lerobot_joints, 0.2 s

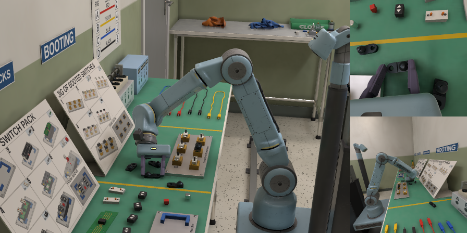R joints -5 18 1 111 31 77 37, 477 189 15, -11 72 -68, 99 14 0, 48. Torso joints 236. Base. Camera 195 1543 730, 13 -92 -36, -99 -15 2
{"j1.pos": -5.5, "j2.pos": 18.5, "j3.pos": 1.2, "j4.pos": 110.6, "j5.pos": 31.3, "j6.pos": 77.3, "j7.pos": 36.8, "grip.pos": 67, "t1.pos": 236.2, "forward.pos": 0.0, "left.pos": 0.0, "turn_left.pos": 0.0}

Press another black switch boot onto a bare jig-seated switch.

{"j1.pos": -4.8, "j2.pos": 16.4, "j3.pos": 1.3, "j4.pos": 107.7, "j5.pos": 25.1, "j6.pos": 82.8, "j7.pos": 37.4, "grip.pos": 54, "t1.pos": 236.2, "forward.pos": 0.0, "left.pos": 0.0, "turn_left.pos": 0.0}
